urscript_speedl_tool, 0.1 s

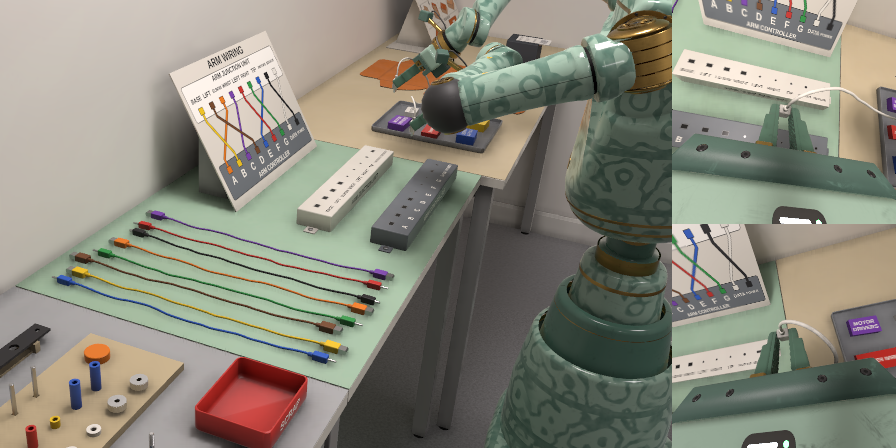R 191 541 1830, -66 70 26, 36 -1 93, 15. L 216 565 1613, -65 71 26, 37 1 93, 15. Base. Camera 729, 3 45 89, 100 -7 0

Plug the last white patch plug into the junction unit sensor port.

speedl(in_tool([0.000, 0.000, 0.000, 0.00, 0.00, 0.00]), a=5) # right
rq_move(254) # right
speedl(in_tool([0.000, 0.000, 0.000, 0.00, 0.00, 0.00]), a=5) # left
rq_move(255) # left
set_base([-0.010, -0.037, 0.00])
